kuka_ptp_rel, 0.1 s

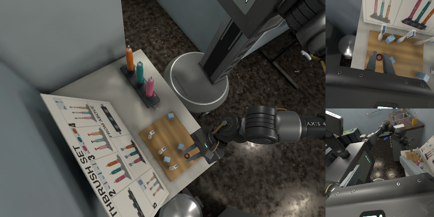R joints 94 43 -28 113 -65 53 -75, 351 -138 1288, -28 89 -35, 96 29 -5, 110. L joints 106 66 -122 110 -46 -24 -51, 572 453 837, 57 2 -82, 4 -100 0, 19. Torso joints 634. Base. Camera 754 425 1500, -27 -24 -93, -87 49 12

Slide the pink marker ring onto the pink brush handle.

R: PTP_REL {A1 -0.01, A2 0.00, A3 -0.03, A4 -0.03, A5 -0.02, A6 0.00, A7 -0.05}
L: PTP_REL {A1 1.10, A2 -1.15, A3 0.74, A4 1.78, A5 -2.54, A6 -0.45, A7 3.23}
L: GRIP(0.0)
